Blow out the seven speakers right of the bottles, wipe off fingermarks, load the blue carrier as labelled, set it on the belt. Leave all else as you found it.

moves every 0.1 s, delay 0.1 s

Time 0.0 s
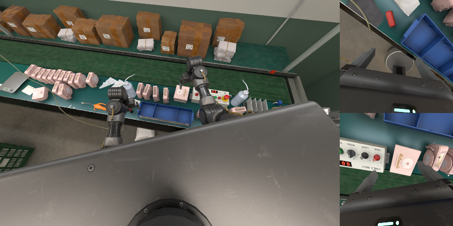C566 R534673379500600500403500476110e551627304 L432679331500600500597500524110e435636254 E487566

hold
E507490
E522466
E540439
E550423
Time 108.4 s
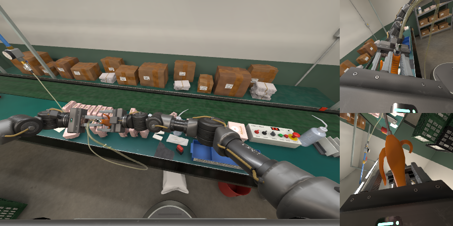C546 R411608342401510510498557418072e541593317 L422601334599511504497561421021e347562265 E500546

R501500500500500500494
hold
R500500500500500500494
hold
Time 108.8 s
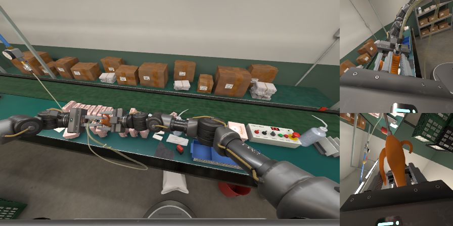C546 R412608342401510510497557418060e541593317 L422601334599511504497561420021e347562265 E500546

R500500498500500500494
hold
R500501498500500500494 L501498501501500499500
hold
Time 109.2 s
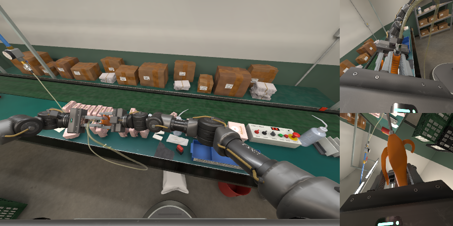C546 R412608342401510511497558418049e541593317 L422602334599511504497560420021e347562265 E500546

R500501498500500500494
hold
R500501500500500500494
hold
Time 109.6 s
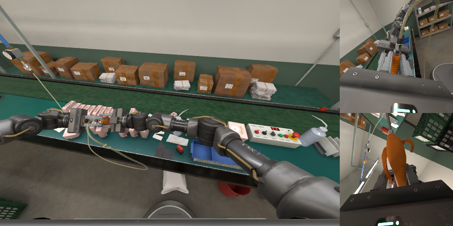C546 R411608342401510511497558419041e541594317 L422601334599511504497560420021e347562265 E500546

R500501500500500500496
hold
hold
hold
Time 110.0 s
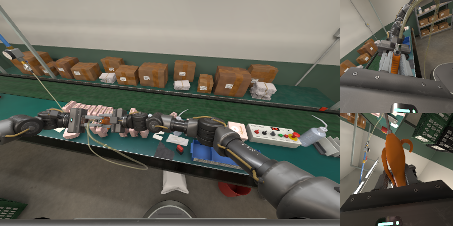C546 R411608342401510511497558419040e541594317 L422601334599511504497561421021e347562265 E500546

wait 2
R500501501
R501501505 L502498504
R502501509 L502498508
R503501513 L503499512
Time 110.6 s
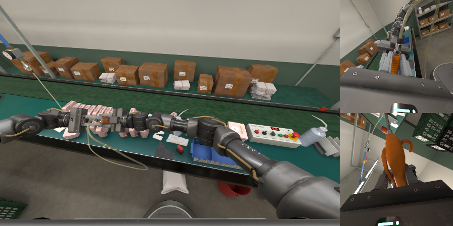C546 R412608343401510510497558419040e541594318 L422601336599511504497561421021e347562265 E500546

R503502515 L503499513
R503502515 L504499514
R503501515 L504499513
R503501514 L503498513
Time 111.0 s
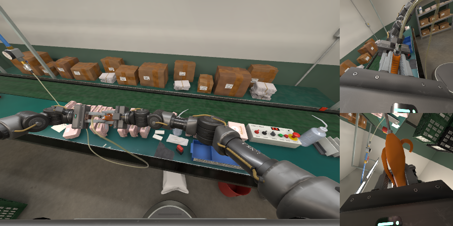C546 R413608348401510510497558419040e540592318 L423601341599511504497561420021e349563270 E500546

R503501515 L503498514
R503501515 L503499514
R503501515 L503499514
R502501515 L503499513
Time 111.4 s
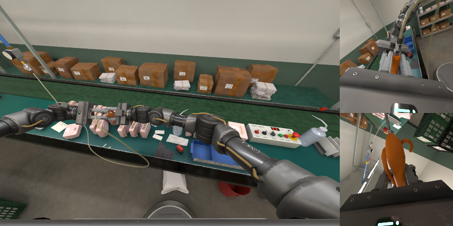C546 R414608354401510510497558419040e539590318 L424601347599510504497561420021e351564275 E500546

R503501515 L503499513
R503501515 L504498514
R503501515 L504498514
R503501514 L503498513
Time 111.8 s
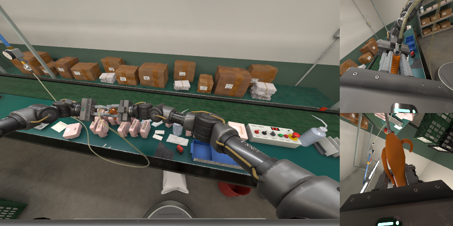C546 R415608359401510510497558419040e537589319 L425601352599511504497560420021e354565280 E500546

R502501512499500500538 L503499510
L502499506
R500501503 L501498502
hold
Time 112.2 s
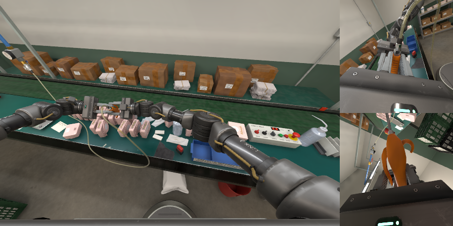C546 R416608364401510510497558419053e535587318 L426601356599510504497560420021e356566283 E500546

hold
R501500500500501500500
R501499500
R503499498498500499500 L502498498498500499500
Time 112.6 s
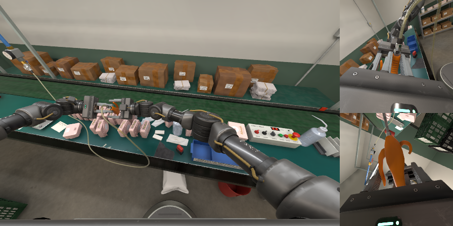C546 R415608363401510511497558418078e535587318 L426601356599510504497561421021e356566283 E500546

R505497496496500498500 L505496497495500498500
R511495493492500497500e518493509 L510492494492501497500
R515493489488501495500 L514488492488501496500
R519492488486501494500 L516487491486501495500
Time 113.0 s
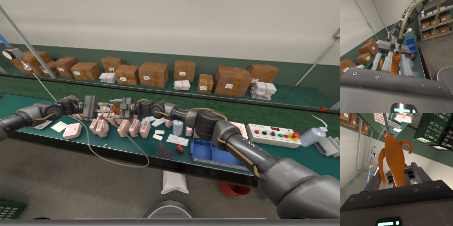C546 R418607361401514510499551414078e539586320 L428599355600507503498554416021e356567283 E500546

R518492487486500495500 L516487492487501494500
R513494491490500496500 L512490493490500495500
R507496494494500497500 L507494496493500497500
R503498497497500499500 L502497498
